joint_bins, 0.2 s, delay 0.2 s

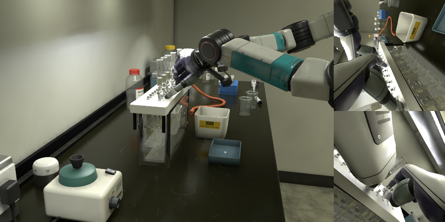R joints 64 14 -77 75 -6 -69 75, 714 -21 212, 55 -19 -82, 83 -1 56, 0, tips 16 39 121, 16 57 121, 7 32 71, -8 28 64, -17 31 56. L joints 52 24 -43 74 63 -49 -79, 701 82 194, 71 4 -70, -3 100 2, 66, tips 13 11 121, 15 -104 118, 6 -36 87, -8 -32 78, -18 -32 71. Torso joints 578. Camera 496 1062 441, 21 -93 -29, -97 -23 1

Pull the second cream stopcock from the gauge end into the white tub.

128 128 128 127 128 128 128 0 128 128 128 128 128 128 128 128 128 128 128 128 128 128 128 128 128 128 128 128 128 128 172 128 128 128 128 128 128 128 128 128 128 128 128 128 128 128 128
